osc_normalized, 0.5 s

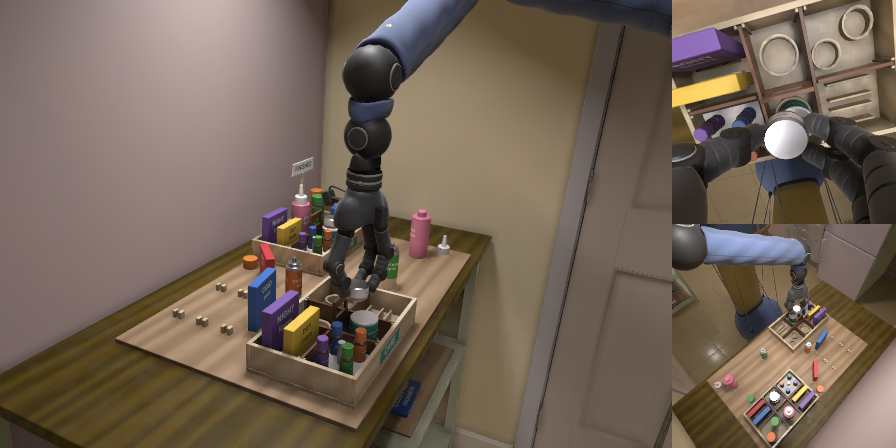R 647 -107 155, 1 0 -100, -31 -95 0, 35, tips 0 -29 176, 15 28 178, -15 29 178. Base. Camera 330 689 568, 39 -86 -34, -90 -43 5

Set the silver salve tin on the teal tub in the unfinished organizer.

[-0.089, -0.043, -0.187, 0.005, 0.003, 0.095, 0.74, 0.000, 0.000, 0.000, 0.000, 0.000, 0.000, 0.000, 0.000, 0.000, 0.000, 0.000, 0.000]
